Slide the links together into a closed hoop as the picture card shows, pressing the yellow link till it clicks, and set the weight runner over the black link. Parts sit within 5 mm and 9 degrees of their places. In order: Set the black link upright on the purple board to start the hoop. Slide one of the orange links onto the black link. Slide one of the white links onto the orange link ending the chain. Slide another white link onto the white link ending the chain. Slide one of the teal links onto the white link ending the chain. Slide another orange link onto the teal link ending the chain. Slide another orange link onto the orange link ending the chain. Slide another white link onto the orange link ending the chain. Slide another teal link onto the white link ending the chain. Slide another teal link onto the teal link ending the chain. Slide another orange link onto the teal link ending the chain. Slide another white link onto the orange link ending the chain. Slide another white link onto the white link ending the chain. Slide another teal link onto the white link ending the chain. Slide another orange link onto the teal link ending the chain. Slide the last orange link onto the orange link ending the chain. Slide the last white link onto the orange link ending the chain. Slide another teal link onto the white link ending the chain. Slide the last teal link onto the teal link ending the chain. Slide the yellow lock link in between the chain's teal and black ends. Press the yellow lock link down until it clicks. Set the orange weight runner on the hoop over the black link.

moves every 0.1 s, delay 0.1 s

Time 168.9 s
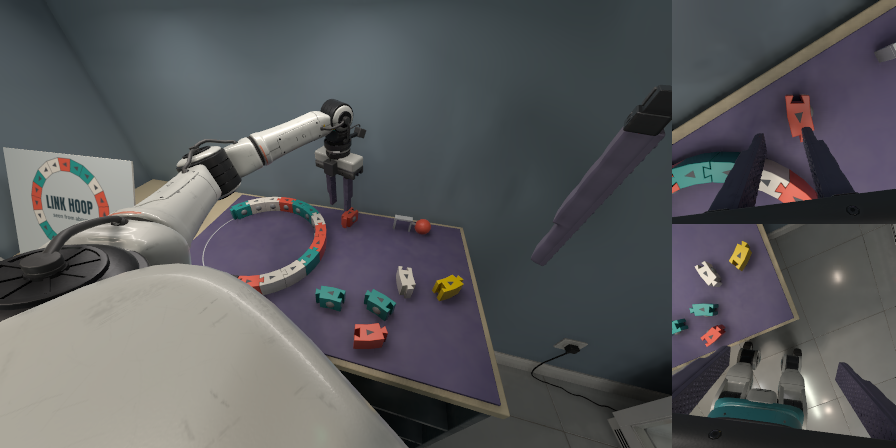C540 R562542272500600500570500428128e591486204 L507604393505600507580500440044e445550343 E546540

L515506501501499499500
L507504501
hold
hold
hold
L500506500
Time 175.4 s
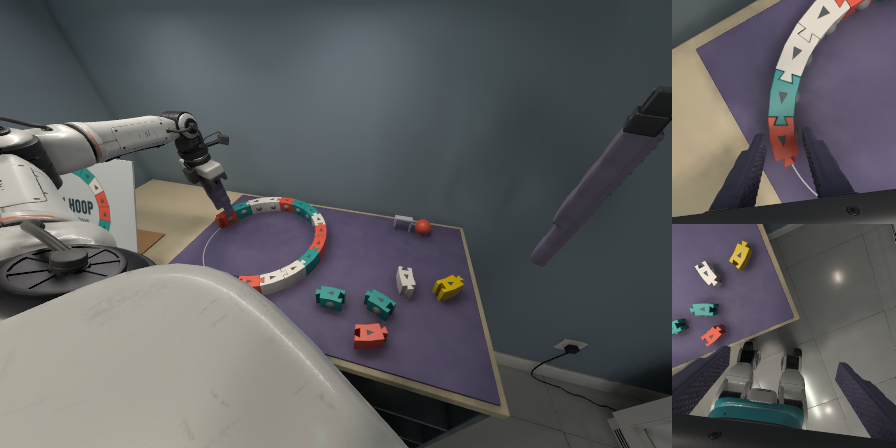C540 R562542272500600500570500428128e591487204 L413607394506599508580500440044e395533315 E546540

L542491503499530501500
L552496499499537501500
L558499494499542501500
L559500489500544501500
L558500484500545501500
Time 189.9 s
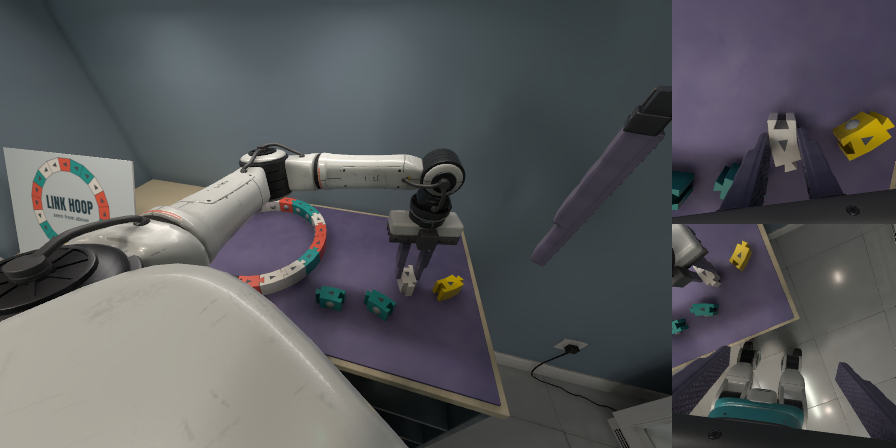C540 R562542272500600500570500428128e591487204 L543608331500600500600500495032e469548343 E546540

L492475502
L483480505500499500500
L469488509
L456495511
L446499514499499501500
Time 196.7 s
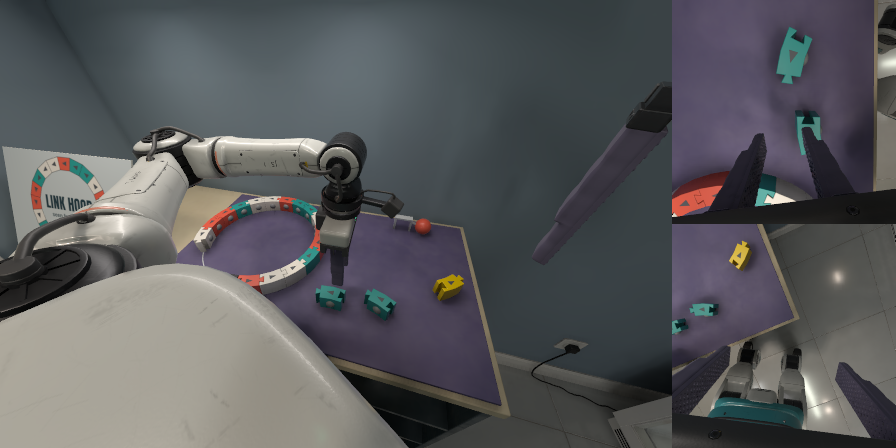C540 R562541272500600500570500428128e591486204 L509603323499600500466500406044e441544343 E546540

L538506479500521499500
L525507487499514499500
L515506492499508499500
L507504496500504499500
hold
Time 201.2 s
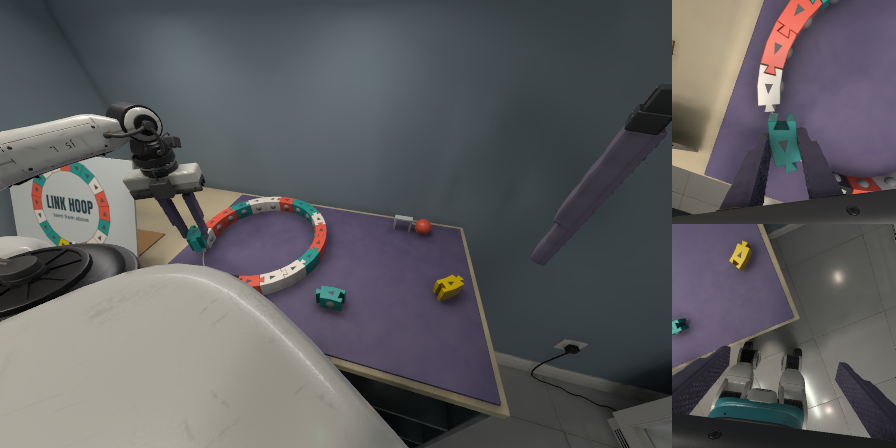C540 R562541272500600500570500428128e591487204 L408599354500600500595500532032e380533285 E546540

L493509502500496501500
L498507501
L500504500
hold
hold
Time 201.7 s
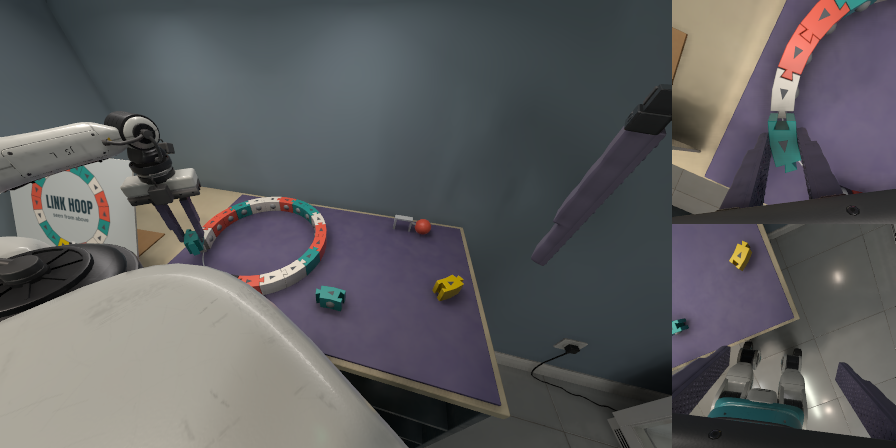C540 R562542272500600500570500428128e591486204 L407602355500600500593500536032e380532285 E546540

hold
L500501500
L500502501
L500504501
L500507500
L500511500
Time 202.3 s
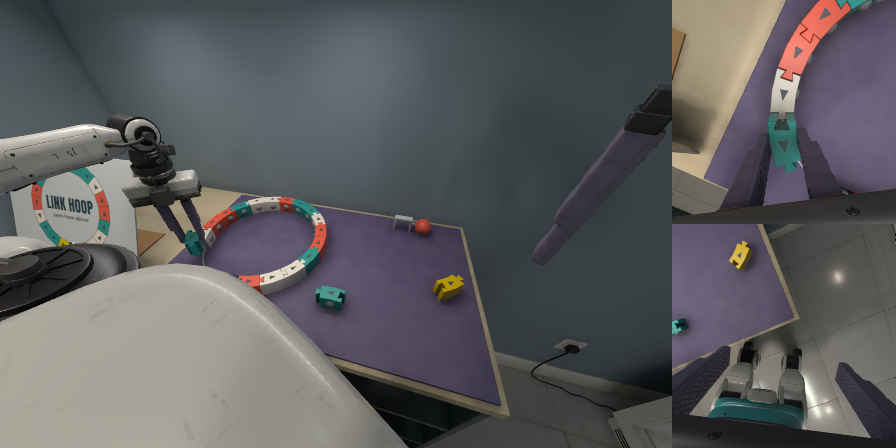C540 R562542272500600500570500428128e591487204 L406604355500600500593500536032e380533285 E546540

L500515500e500504501
L500517500500501500500e500507502
L500516500e500504501
L500512500
L500508500500500500512
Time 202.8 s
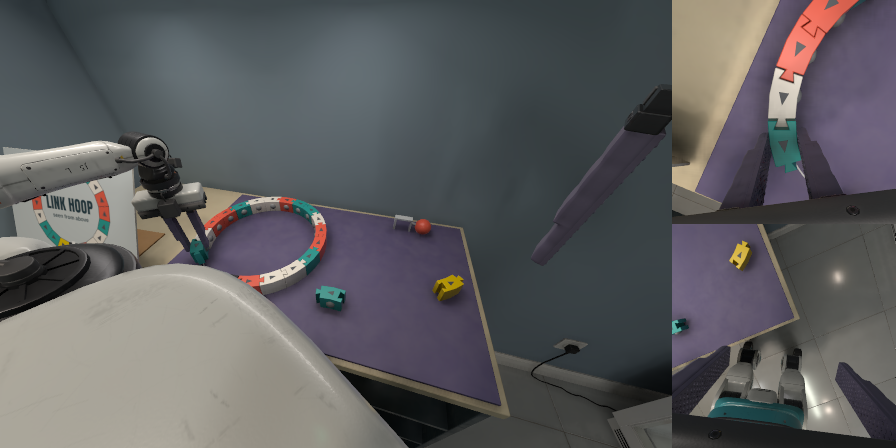C540 R562541272500600500570500428128e591486204 L406612355500600500594501535032e380534286 E546540

hold
L500501500
hold
hold
hold
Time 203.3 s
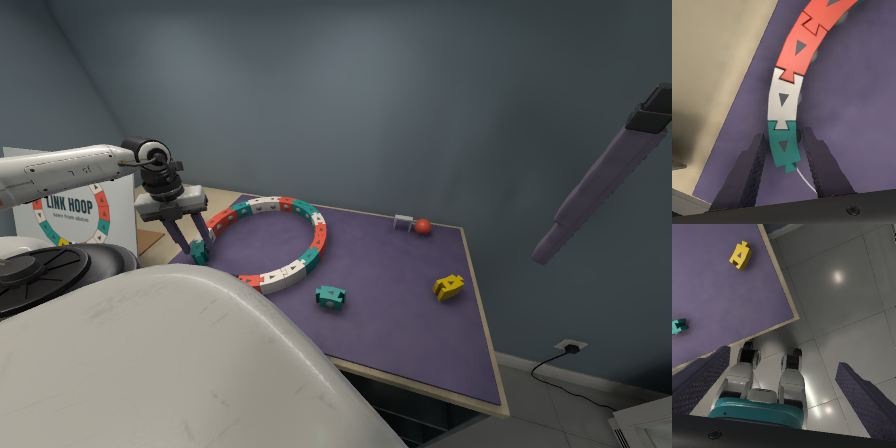C540 R562541272500600500570500428128e591486204 L406613355500600500594501535044e380534286 E546540

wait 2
L500492500
L501484500
L507481502500504500500
L516482505500510500500
L529486508500518500500
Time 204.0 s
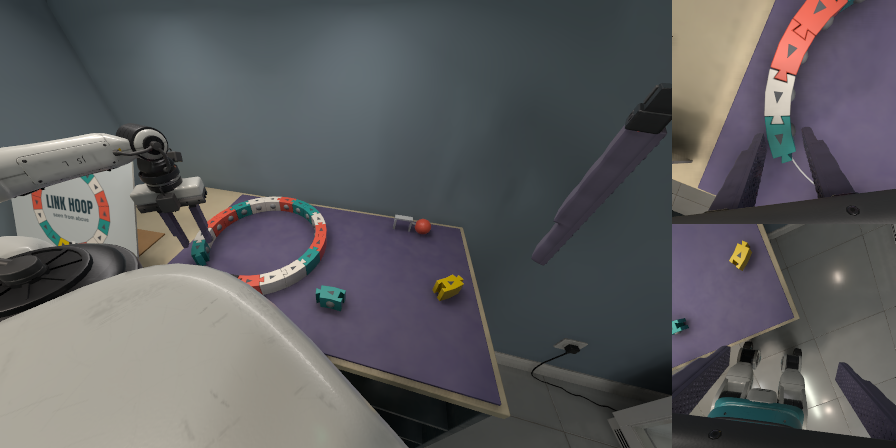C540 R562541272500600500570500428128e591486204 L410605356500600500596500528044e380533287 E546540

L541491510500525500500e508504526
L551496508500530500500e511505531
L557499505500533500500e514506534
L560500499500535500500
L560500494500535500500
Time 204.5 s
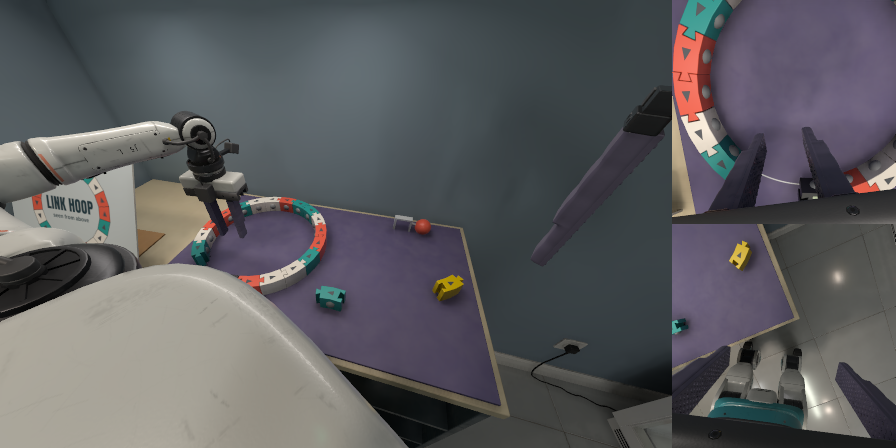C540 R562542272500600500570500428128e591487204 L439603359499600500595501470044e387536304 E546540

L559500487499535499500
L558500482499535499500
L556500476500535499500
L553500471500535499500
L550500467500535499500
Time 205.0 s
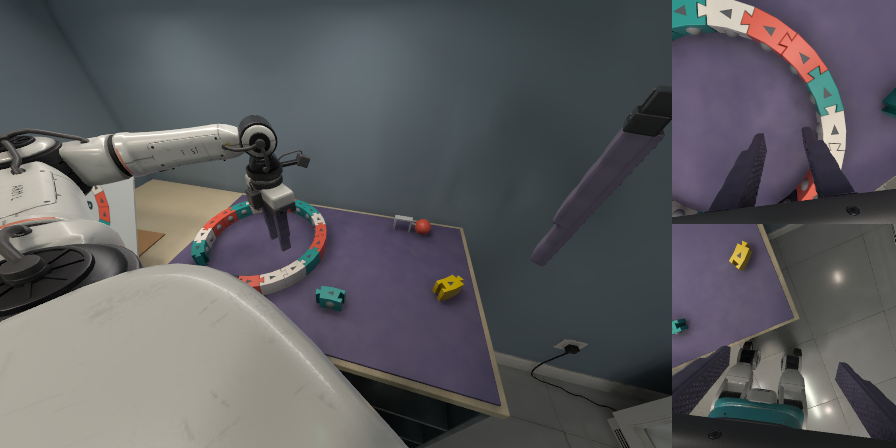C540 R562542272500600500570500428128e591487204 L470603348499600500554501416044e400538322 E546540

L548500464500535499500
L544500459499535500500
L540500457499534500500
L532503462499529499500e533502520
L523506469499523499500
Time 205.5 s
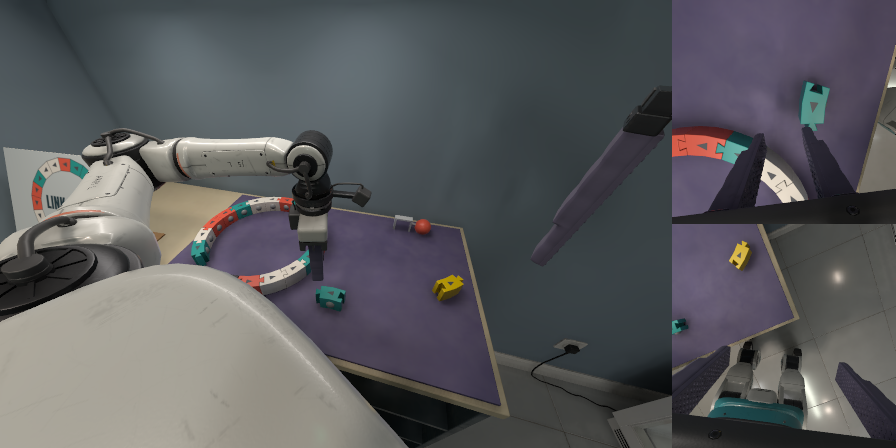C540 R562542272500600500570500428128e591486204 L493603326499600500492500400044e419541336 E546540

L514506479499515499500
L508507487499509500500
L504504494
L501501498
hold
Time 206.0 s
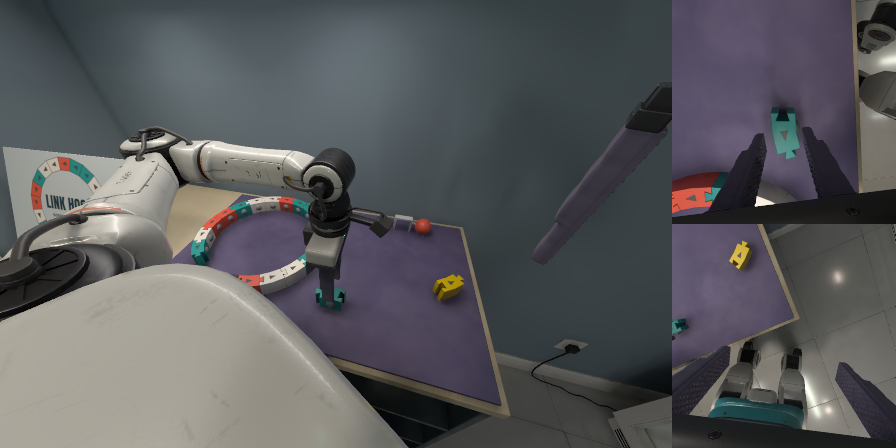C540 R562541272500600500570500428128e591486204 L498606319500600500476500403044e426542339 E546540

hold
L500506499
L501512499
L501514499
L500513500
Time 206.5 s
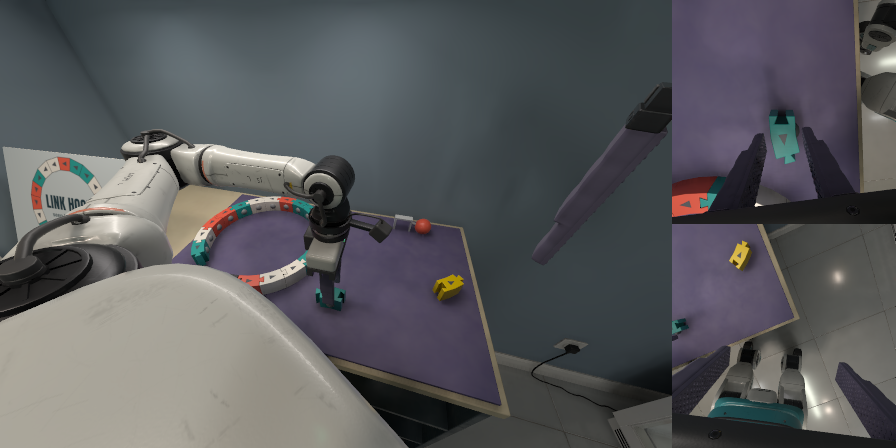C540 R562541272500600500570500428128e591486204 L498610319500600500476500403044e426543339 E546540

L500509500
L500505500501500500477
L500503500
hold
hold
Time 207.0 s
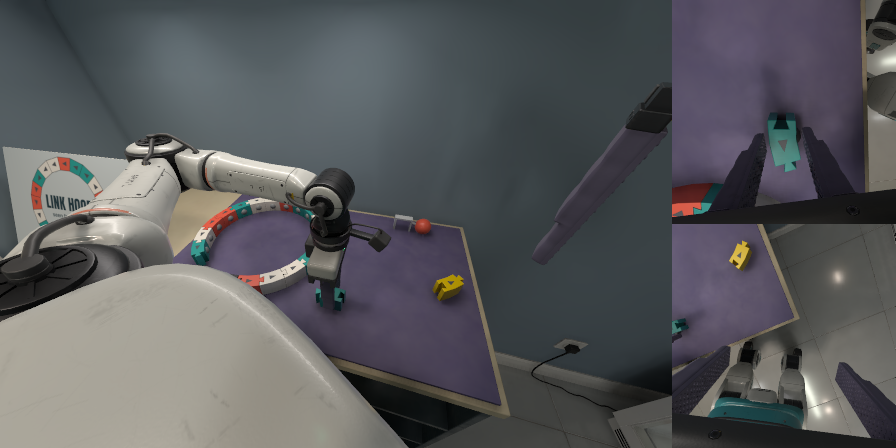C540 R562541272500600500570500428128e591486204 L498613319500600500476500403041e426544339 E546540

hold
hold
L500499500
L500491500
L500482500
L500476500
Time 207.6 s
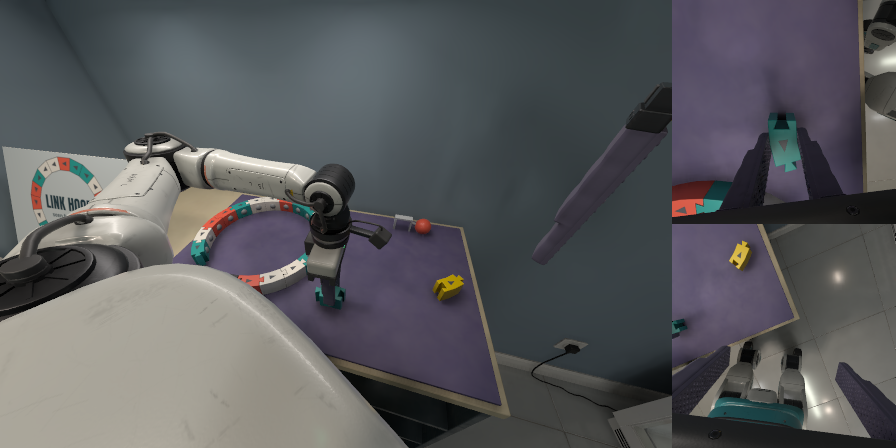C540 R562541272500600500570500428128e591486204 L498609319500600500476500403032e426543339 E546540

L499473501499499500500
L496475506499495500500
L490480512500489500500
L482488520500480500500
L475495528500472500500
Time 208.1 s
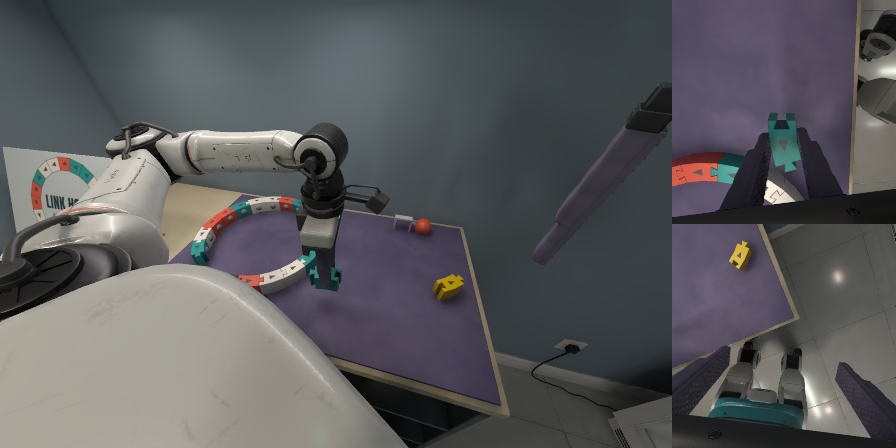C540 R562541272500600500570500428128e591486204 L493597324500600500494500400032e420540336 E546540

L467499533500465501500
L461500535501461501500
L457500533501460500500
L454500529500460500500
L452500524500460501500
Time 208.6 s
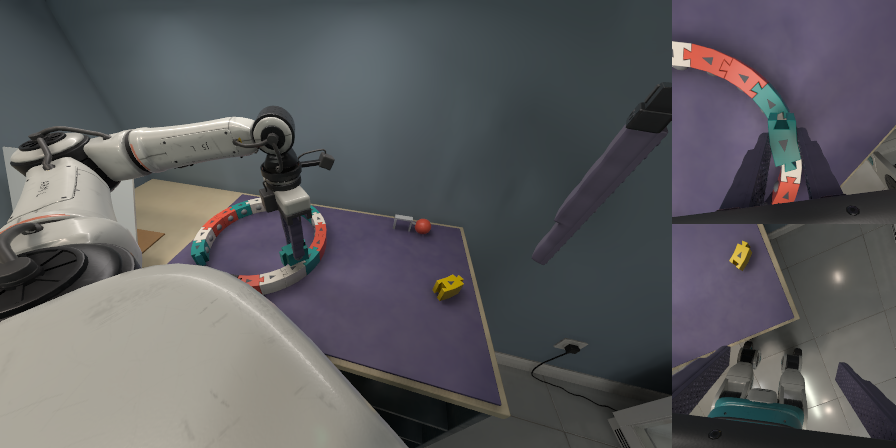C540 R562541272500600500570500428128e591486204 L471597342501600499563499423032e399538321 E546540

L450500520501460501500
L448500515501460501500e474499466
L447499510500460501500
L446500505500460501500
L445500500500460501500
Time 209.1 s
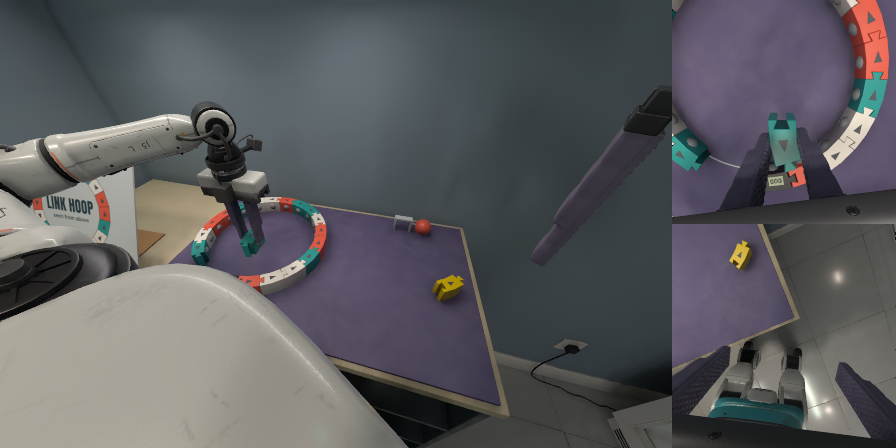C540 R562542272500600500570500428128e591487204 L442597349500600500600500490032e385536301 E546540

L446500494500460500500
L449500489500461500500e486499457
L457502488500467501500e491500465
L467504489500474501500e495500474
L478506492500482501500
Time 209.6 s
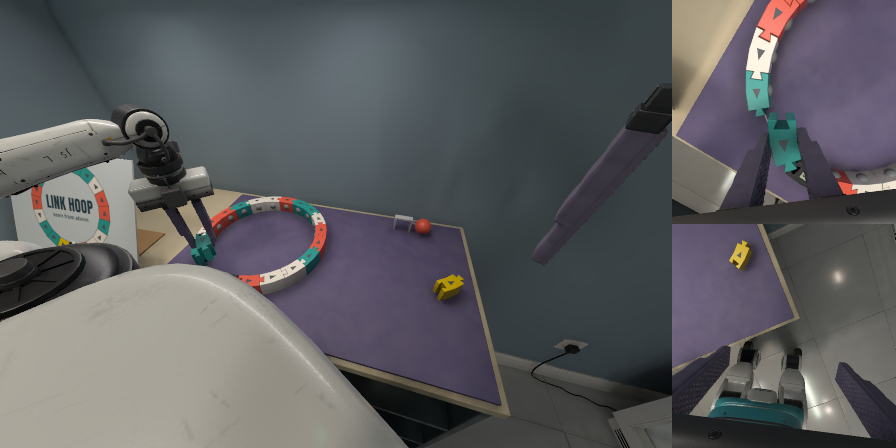C540 R562541272500600500570500428128e591486204 L417598344501600500583499555032e378535279 E546540

L487509496500490501500
L494509498
L499507499500499500500
hold
L500501500
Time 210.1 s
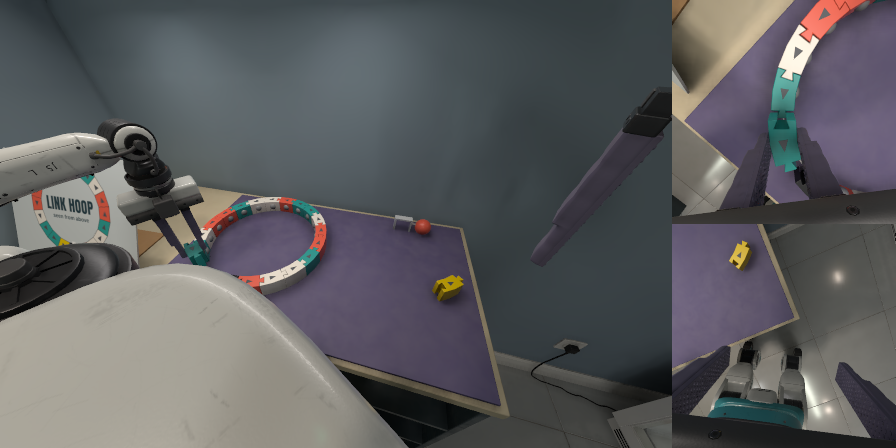C540 R562542272500600500570500428128e591487204 L413602343500600500578500563032e378535276 E546540

hold
hold
L500501500
L500502500
L500504501
L500507501
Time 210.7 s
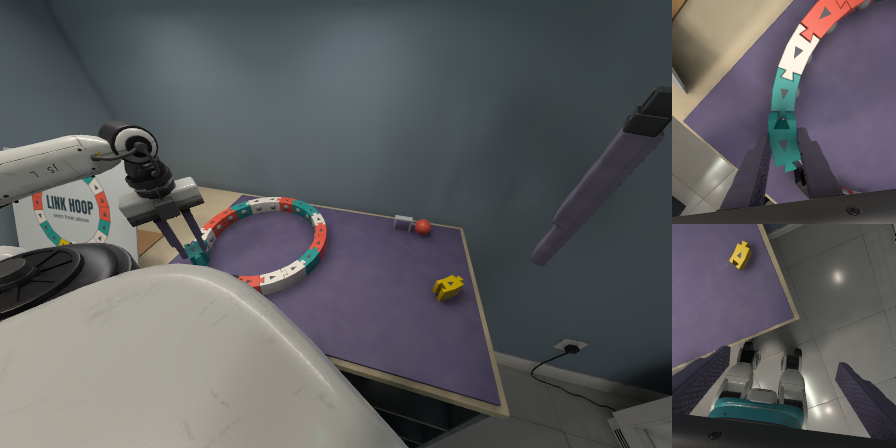C540 R562542272500600500570500428128e591487204 L413603343500600500578500563032e378535276 E546540

L500511500
L500515500
L500516500e500505501
L500515500
L500512500
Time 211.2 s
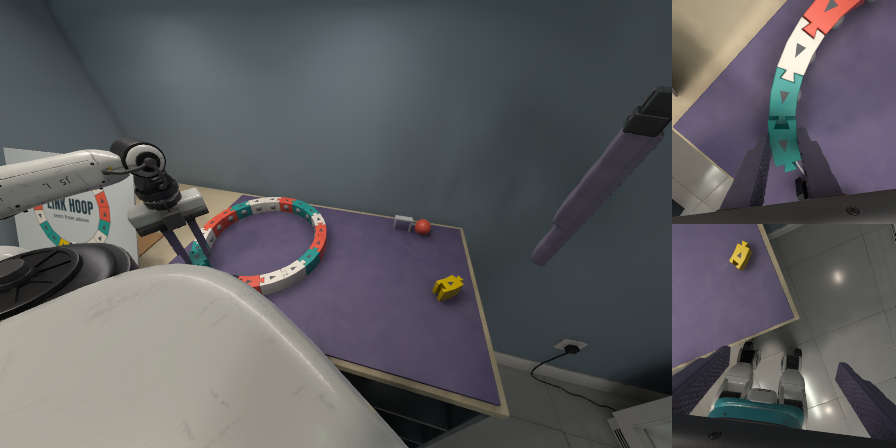C540 R562542272500600500570500428128e591487204 L413611343500600500578500563032e378537277 E546540

L500509500500500500512
hold
L500501500
hold
hold
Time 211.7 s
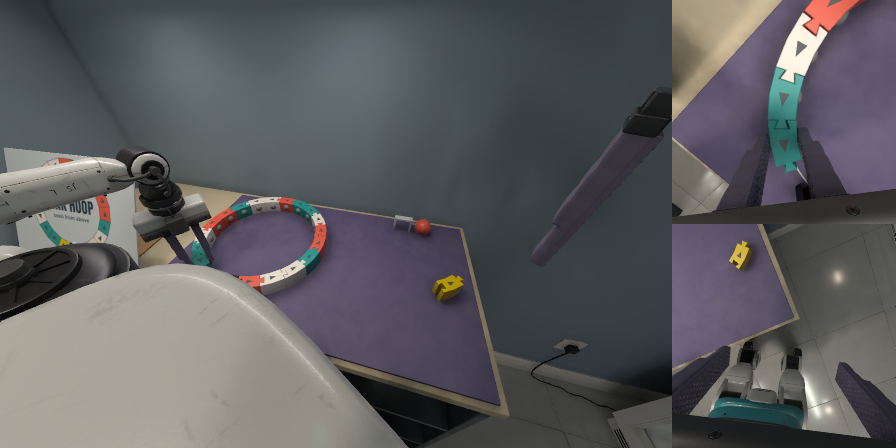C540 R562542272500600500570500428128e591487204 L413614343500600500578500563044e378537277 E546540

hold
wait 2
L500492500
L501484500
L508481499500503500500
L518482499500507500500
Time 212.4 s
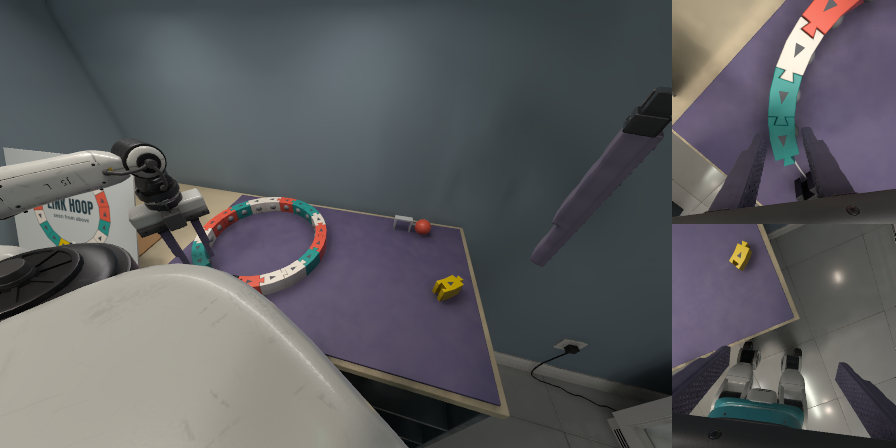C540 R562542272500600500570500428128e591487204 L415608343500600500579500561044e378536277 E546540

L532486500500511500500e503503518
L544490499500515500500
L554495499500519500500
L561499498499521500500
L564500498499522500500
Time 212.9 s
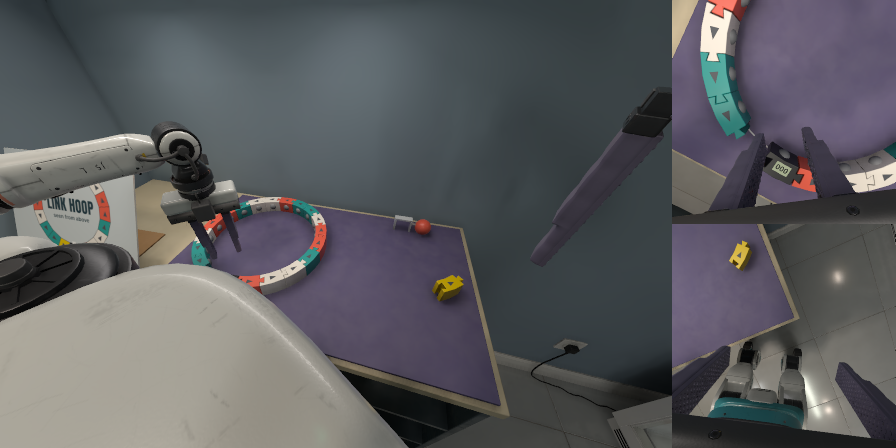C540 R562542272500600500570500428128e591487204 L440603343500600500594500534044e383536295 E546540

L564501498500522500500
L563501497500522499500
L563500496500522499500
L563500495500522499500
L563500494500522499500
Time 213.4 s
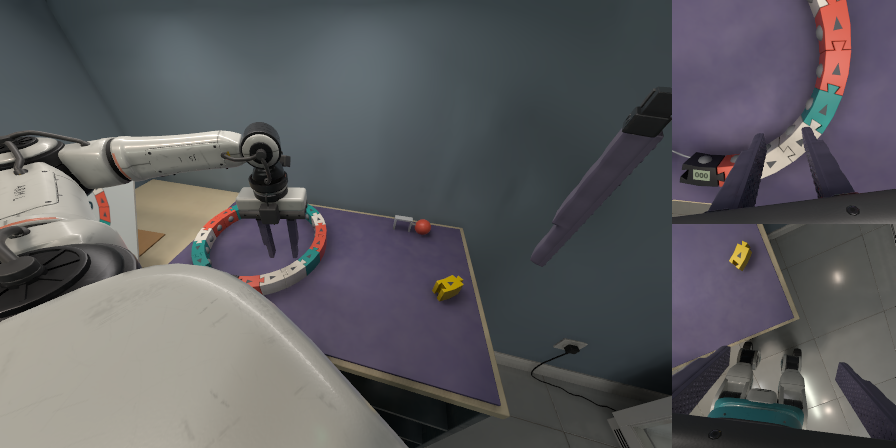C540 R562542272500600500570500428128e591487204 L476603341499600500600501491044e403539324 E546540

L564499493500522499500
L563500491500522499500e558504534
L563500490500522499500e560502527
L563500490500522499500e563501521
L563500490500522499500
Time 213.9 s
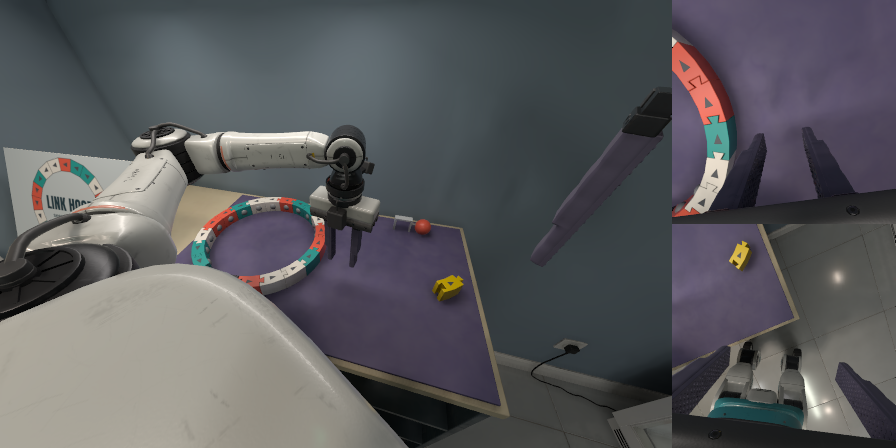C540 R562542272500600500570500428128e591486204 L511603336499600500587501451044e437541342 E546540

L563499490500522499500
L563500488500522499500
L563500488500522499500
L562500489501522499500
L560501490501521499500
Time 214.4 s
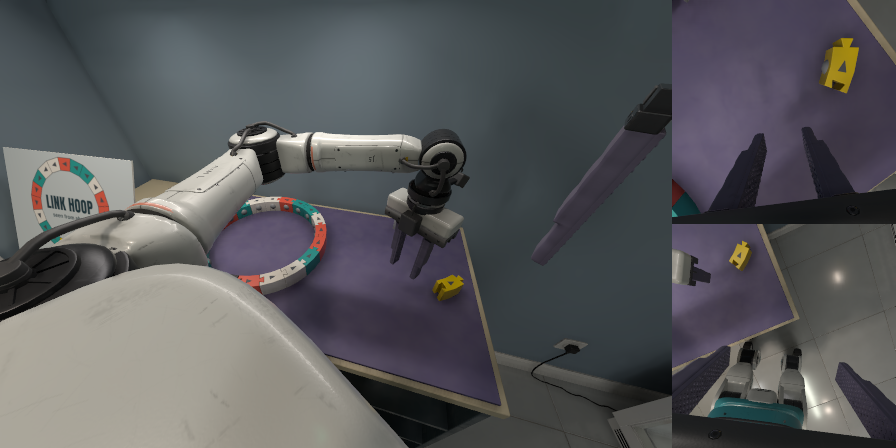C540 R562541272500600500570500428128e591486204 L546603329499600500558501419044e473542342 E546540

L552503491500518498500
L541505494500514498500
L527507497501510499500
L516507499501506499500
L507504500
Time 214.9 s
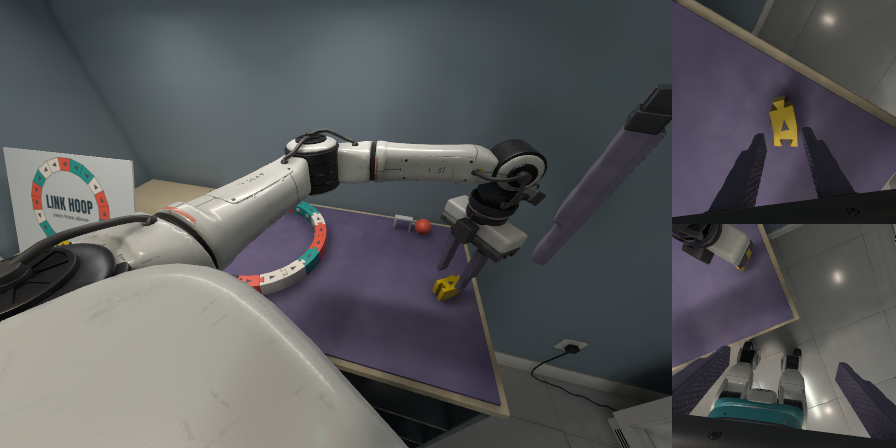C540 R562541272500600500570500428128e591486204 L566606326499600500537500407044e492542335 E546540

hold
hold
hold
L500506501
L500512501500499500500
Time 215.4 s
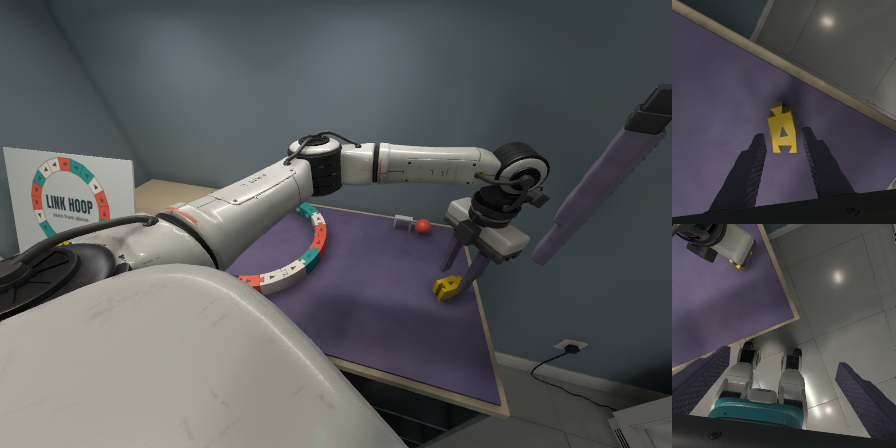C540 R562541272500600500570500428128e591486204 L567607326500600500537500407044e492543335 E546540

L499514501
L500513500
L500509500
L500506500500500500477
hold
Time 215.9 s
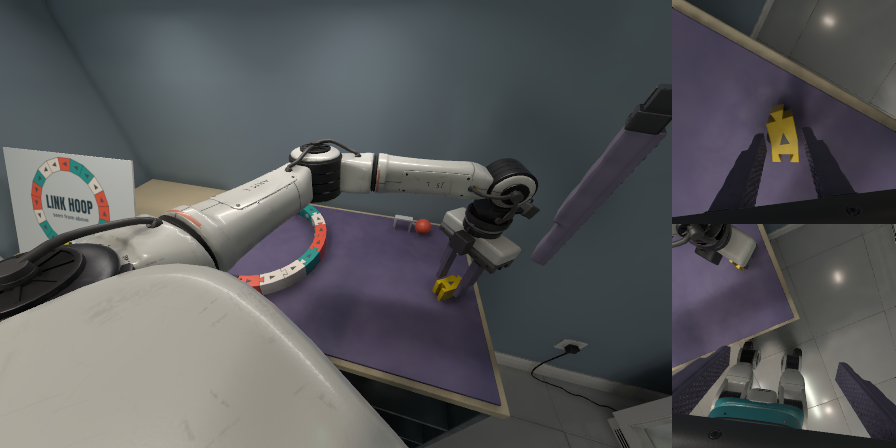C540 R562541272500600500570500428128e591486204 L567613326500600500537500407044e492546335 E546540

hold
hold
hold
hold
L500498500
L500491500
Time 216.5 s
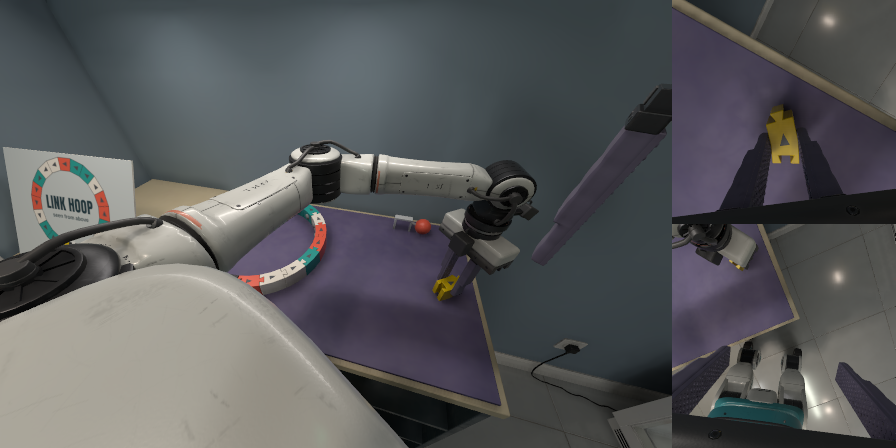C540 R562541272500600500570500428128e591486204 L567613326500600500537500407032e492546335 E546540

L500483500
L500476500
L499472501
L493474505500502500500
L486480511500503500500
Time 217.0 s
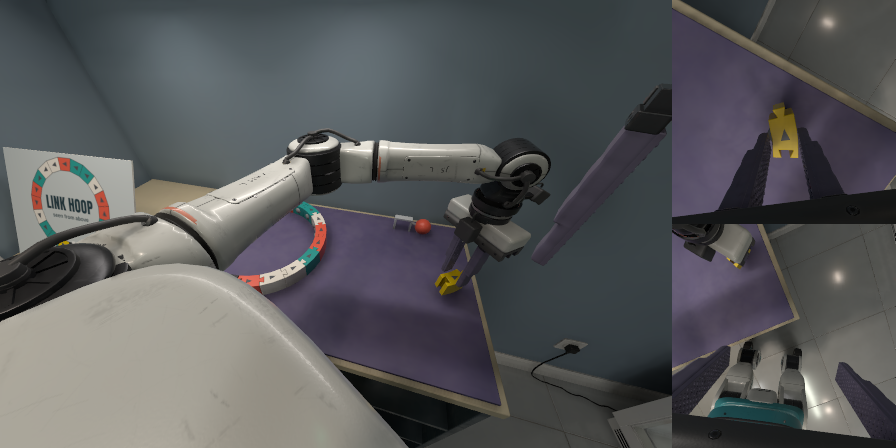C540 R562541272500600500570500428128e591486204 L566601326500600500537500407028e491540336 E546540

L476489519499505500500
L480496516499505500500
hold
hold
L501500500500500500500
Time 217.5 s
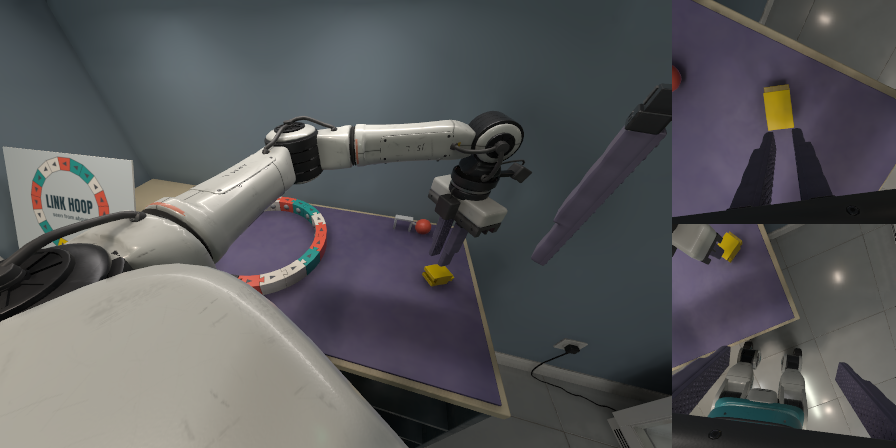C540 R562541272500600500570500428128e591486204 L558597332501600500531500405021e484539339 E546540

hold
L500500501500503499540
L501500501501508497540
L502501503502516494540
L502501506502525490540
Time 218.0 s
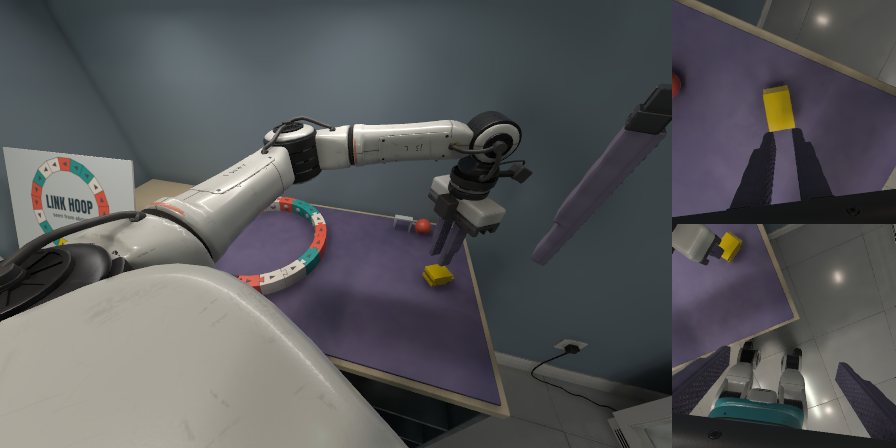C540 R562541272500600500570500428128e591486204 L559597333504600501522500402036e481539340 E546540

L503502507500532487538
L504504507498536485500
L505505508495539484500
L505506508493540484500
L504508508491540485500
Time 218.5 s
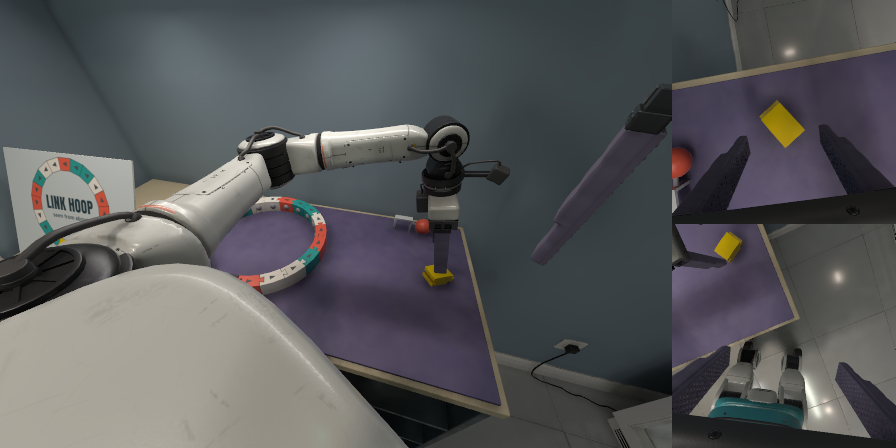C540 R562541272500600500570500428128e591486204 L561599337528595486457499410085e467547343 E546540

L504510508489540487500
L504510507489537489500
L503509505491530492500
L502507504492523495500
L501505503494517497500
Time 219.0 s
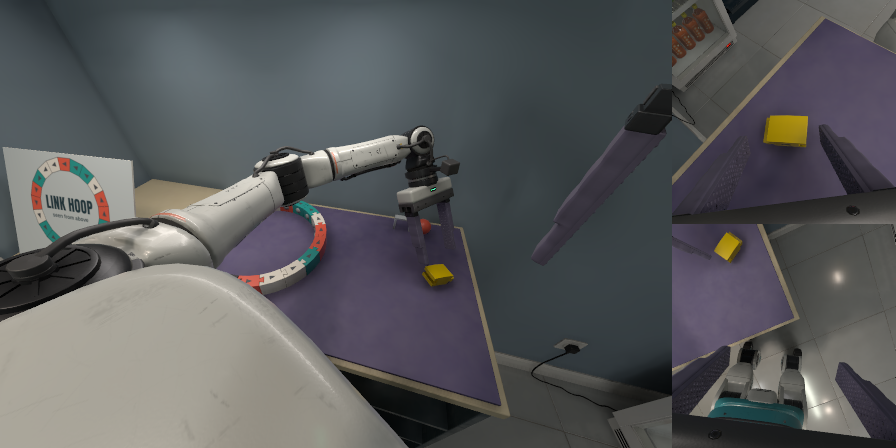C540 R562541272500600500570500428128e591486204 L562604341524582449410499456085e483552338 E546540

L501504502497511498500
L500502502499505499500
hold
hold
hold
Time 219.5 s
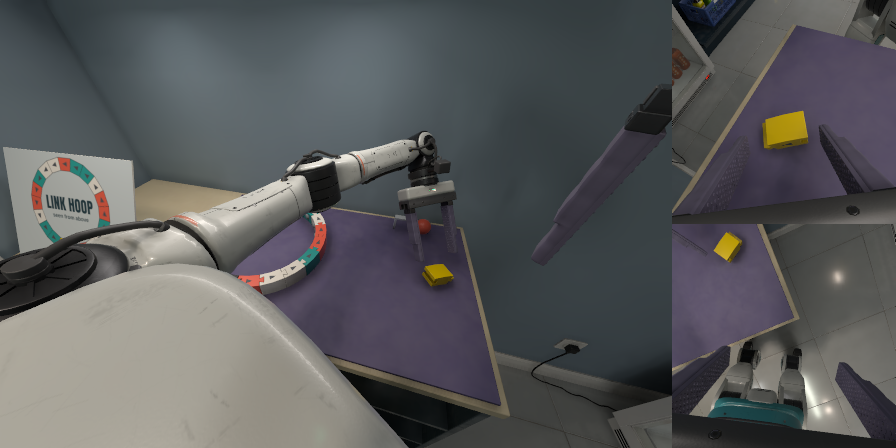C540 R562541272500600500570500428128e591486204 L563605341519578441405500469085e491551335 E546540

L502514493
L505527486
L505526485
L504518488
L502511492
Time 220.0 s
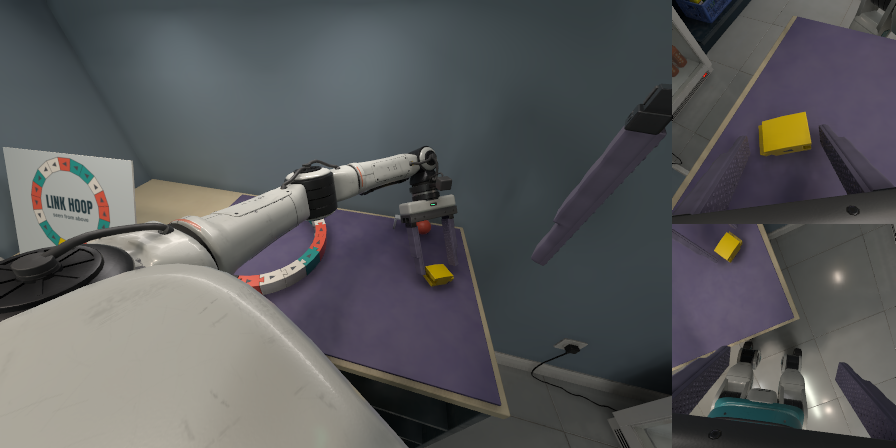C540 R562541272500600500570500428128e591486204 L564615336519579441405500469085e489557334 E546540

L502506495500500500464
L501503498
hold
hold
hold
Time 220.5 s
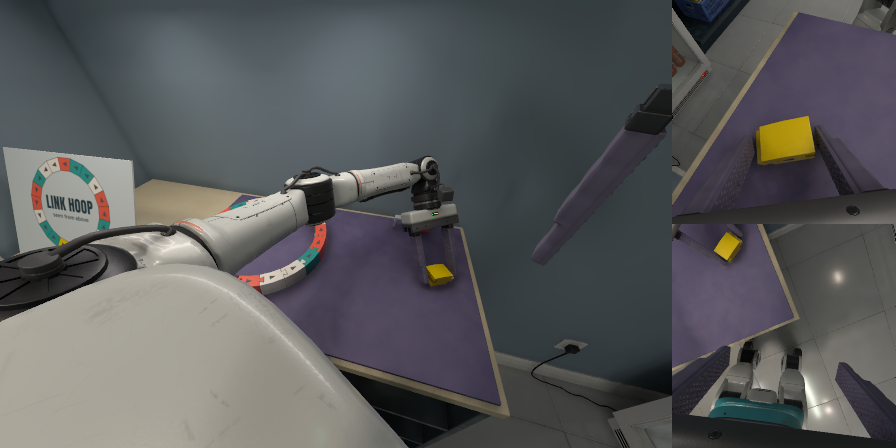C540 R562541272500600500570500428128e591486204 L565617334519579441405500469065e488558334 E546540

hold
L500499500
L500495500
L499490500501500500500
L495488504505501501500
L490487509510502503500
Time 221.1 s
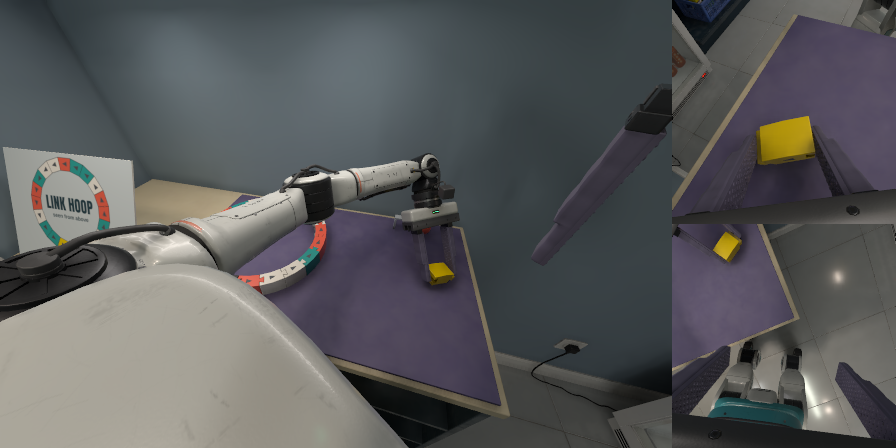C540 R562541272500600500570500428128e591486204 L565614334518580443405500469064e486556336 E546540

L483488514517502506500
L477491519523503507500
L472493523528504508500
L469495526530504509500
L469497527531504508500
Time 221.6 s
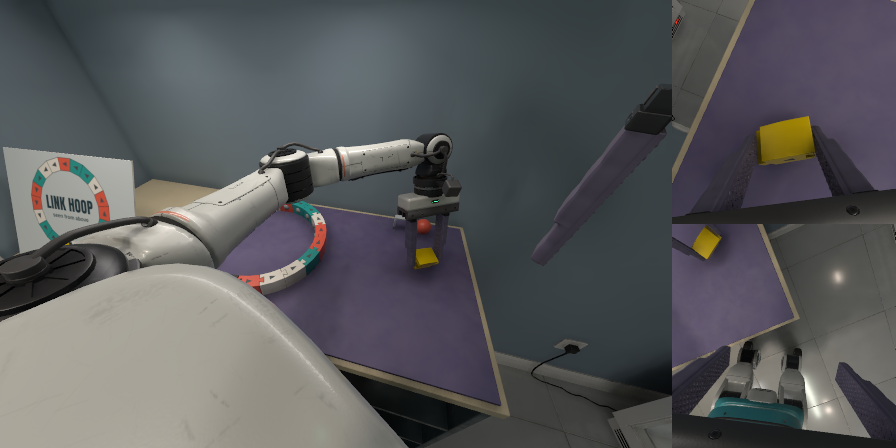C540 R562541272500600500570500428128e591487204 L553609344505598481403500475064e475547342 E546540

L469498526532504508500
L468499526533504508500
L468500526532504507500
L469501527532504507500
L469503526532503506500
